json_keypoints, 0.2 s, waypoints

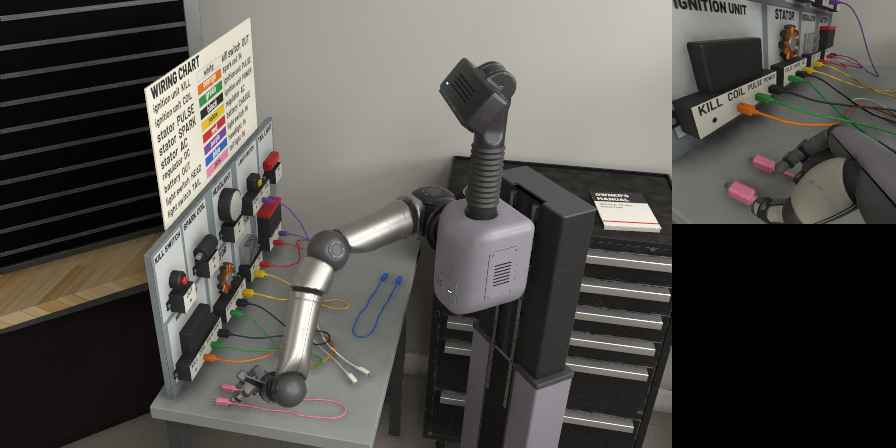R 569 -117 40, 63 -38 -68, -51 -86 0, 17, tips 13 19 105, 13 60 106, 5 37 62, -8 34 55. Base. Camera 836 1043 1122, -35 -80 -49, -91 40 -1
{"arm": {"points": [493.7, -71.3, 121.3, 578.5, -100.8, 39.5, 559.5, -132.5, 39.6], "thumb": [12.6, 18.8, 104.9], "index": [12.6, 59.8, 105.7], "middle": [4.8, 36.8, 62.1], "ring": [-8.1, 33.8, 55.1]}, "base": [0.0, 0.0, 0.000]}

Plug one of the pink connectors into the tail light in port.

{"arm": {"points": [504.7, -78.8, 109.5, 589.5, -108.3, 27.7, 570.6, -139.9, 27.8], "thumb": [12.7, 18.8, 105.0], "index": [12.5, 59.6, 105.7], "middle": [4.7, 36.9, 62.3], "ring": [-8.1, 33.8, 54.9]}, "base": [0.1, -0.1, 0.000]}
